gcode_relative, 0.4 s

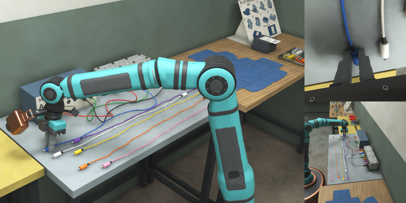R 722 303 15, 4 17 -98, -97 26 0, 13. Camera -126 1131 865, 41 -77 -49, -86 -50 6

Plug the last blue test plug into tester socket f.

G91 G1 X0.8 Y-3.5 Z21.6 A-0.1 B0.1 C-4.5 S0.0
